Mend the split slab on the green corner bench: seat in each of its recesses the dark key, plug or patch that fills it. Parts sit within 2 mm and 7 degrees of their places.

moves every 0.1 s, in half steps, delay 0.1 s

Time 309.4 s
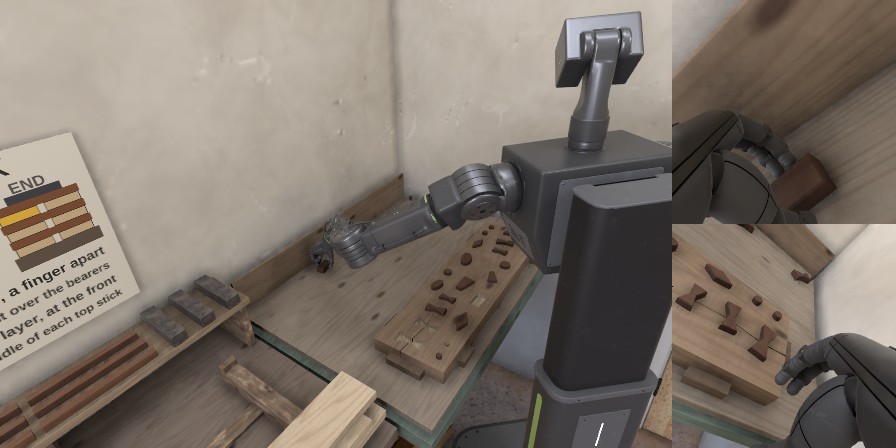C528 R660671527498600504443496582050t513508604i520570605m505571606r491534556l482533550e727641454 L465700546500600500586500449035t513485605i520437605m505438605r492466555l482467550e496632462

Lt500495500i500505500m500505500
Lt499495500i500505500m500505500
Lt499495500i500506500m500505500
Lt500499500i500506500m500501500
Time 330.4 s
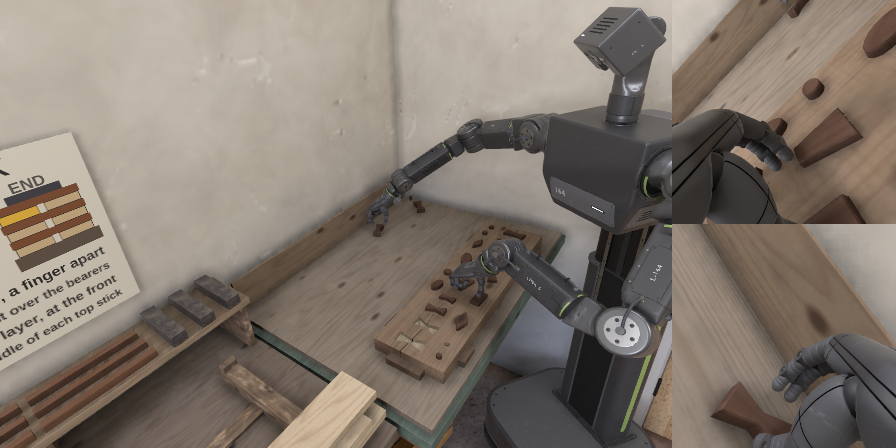C528 R518693600499600500404499528035t512516604i520563605m505563605r492534555l482533550e606614595 L571689480497600504573505431052t513494604i520430605m506429606r492466555l482467550e623656396

L497524500t501493502
L495526504
L492528504
L493528503t501491500
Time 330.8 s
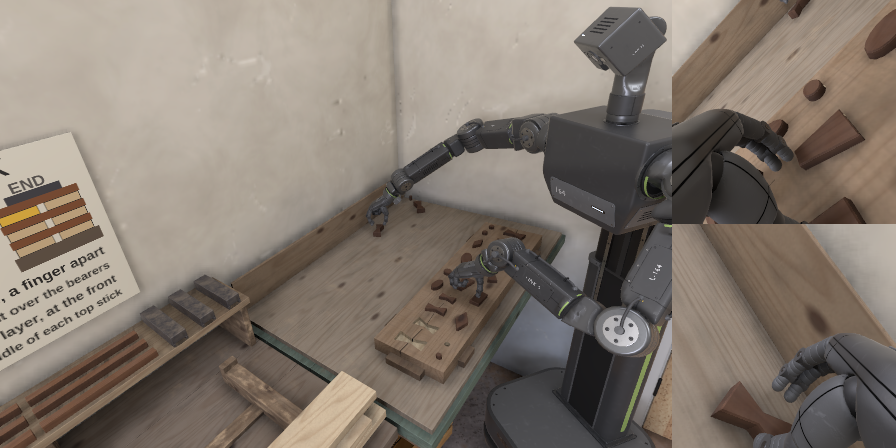C528 R518693600499600500404499528035t512516604i520563605m505563605r492534555l482533550e606614595 L571689481497600504573505431054t512496605i520430605m506429606r492466555l482467550e623656397

L500528497t502489500
L505526493t502487500
L506526492t502486500
Lt502486500
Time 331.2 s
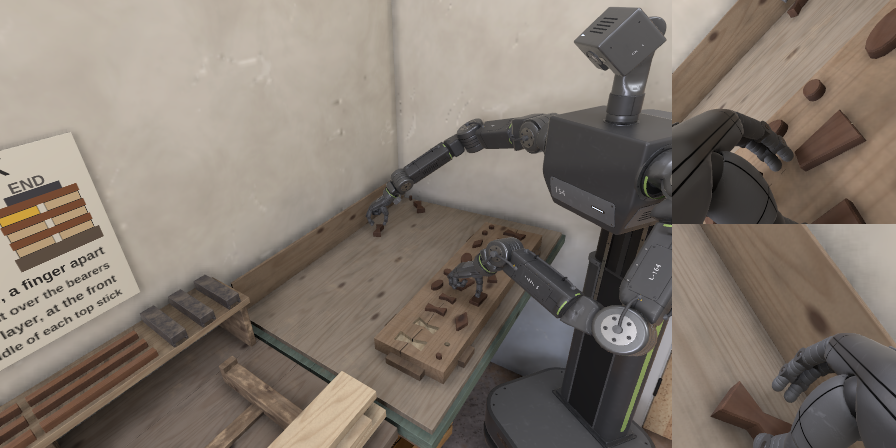C528 R518693600499600500404499528035t512516604i520563605m505563605r492534555l482533550e606614595 L571689481497600503573504431053t512495605i520430605m506429606r492466555l482467550e623656397

hold
Lt502487500
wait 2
R496522499500500497500t500505500i500495500m500495500 L500526497t502487500
R493540500
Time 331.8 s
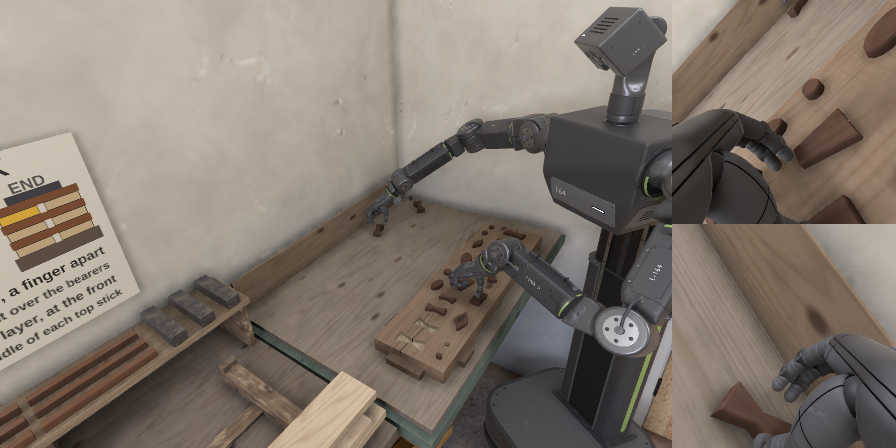C528 R518693600499600500404499527035t512516604i520563605m505563605r492534555l482533550e606614595 L571689480497600503572505431051t512494604i520430605m506429606r492466555l482467550e623656397

R494544498500502497500 Lt502486500
R496530499t500503500i500496500m500495500
R498514499t500503500i500496500m500495500
Rt500503500i500496500
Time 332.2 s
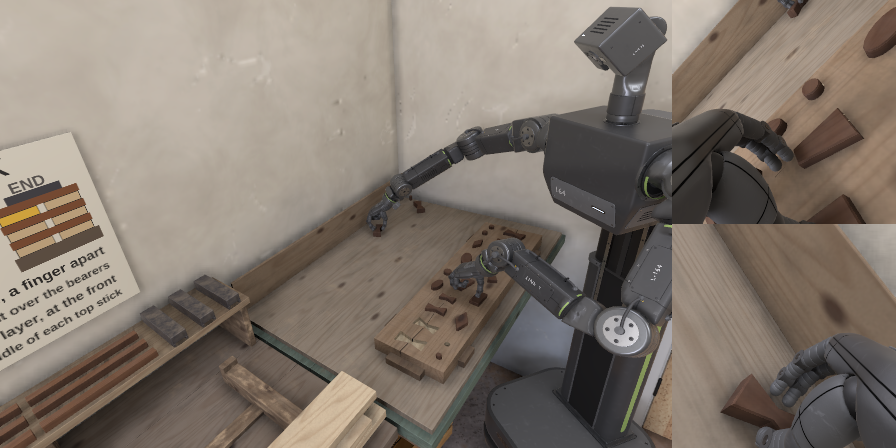C528 R517699600501600500404501528025t512521604i520558605m505558605r492534555l482533550e605621592 L571689480497600503572505431051t512493604i520430605m506429606r492466555l482467550e623656397

Rt500503500i500496500m500495500 Lt502485500
Rt500504500i500496500m500495500
Ri500496500m500495500
Rt500504500i500495500m500495500
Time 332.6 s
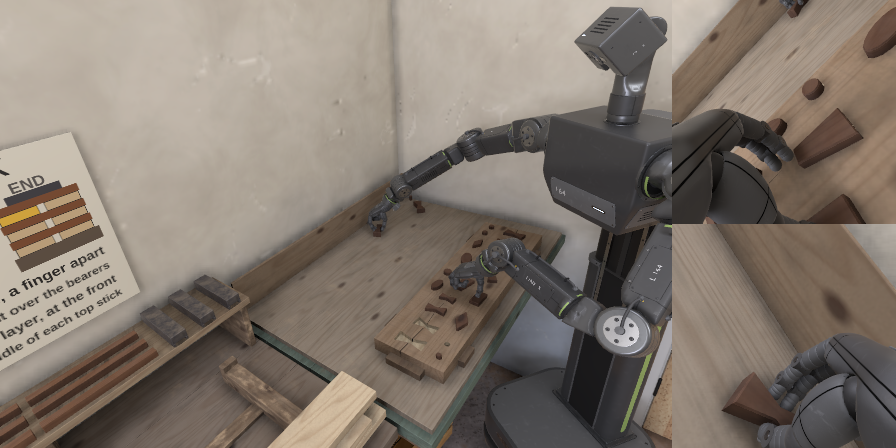C528 R517700600501600500404501528016t513524604i520553605m505552605r492534555l482533550e605621592 L571689480497600503572505431051t512493604i520430605m506429606r492466555l482467550e623656397

Rt500499500i500495500m501500500
Rt500501500i500499500m500499500
R498502499t501507498i499498499m500497498r500500499l500500499 Lt502485499
R498496499t501514496i499497498m499494497r500500497l501500498 L498526496
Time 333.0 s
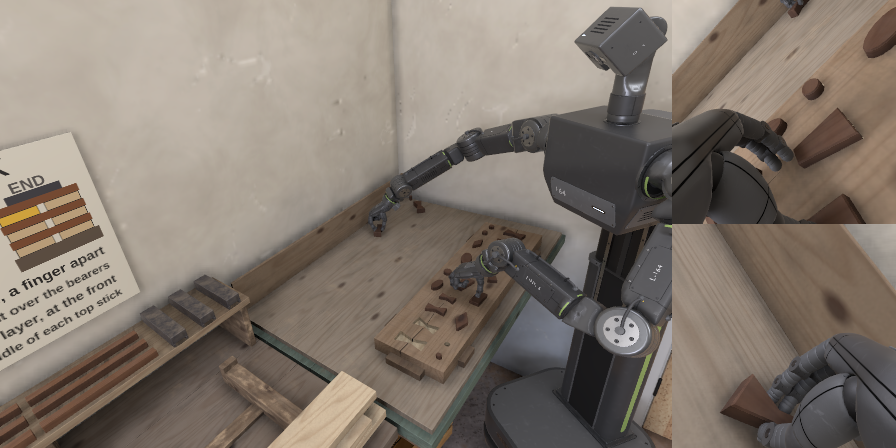C528 R517699600501600500404501528013t512524605i520549606m505550606r492534555l482533550e605621592 L571689480497600503572505431051t512493605i520430605m506429606r492466555l482467550e623656397

R499466494500498500500t501512497 L497520483504498505500
R500432486500494500500i499495498l501500498 L496514465504494505500t503485499
R505412455500488500500r500500498l501500498 L493506444504490505500
R511414419501482498500t501512496m500494497r500500498 L492498428504488505500t498489500
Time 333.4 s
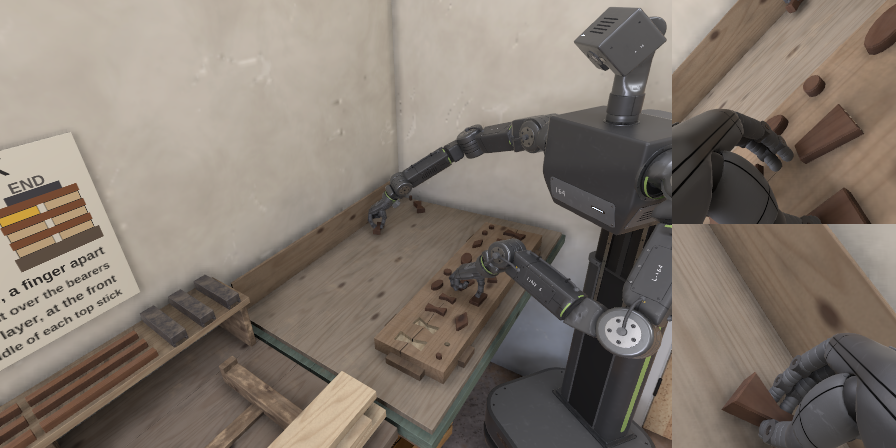C528 R517697600500600500404500528011t513526604i520550605m505549605r492534553l483533549e606617594 L571689479497600503573504432048t515490604i520430605m506429606r492466555l482467550e624656395

R517434384501476498500t501514496i499494498m500493497r500500498l500500498 L493490417503488502500t495496500
R522454366500472500500i499493498r500500498l500500498 L497480414502488501500t495503501
R525474358500470500500r500500498 L497476414502486501500t497510501
R525486358497470500500r500500498l500500498 L498474417499486502500t498512501
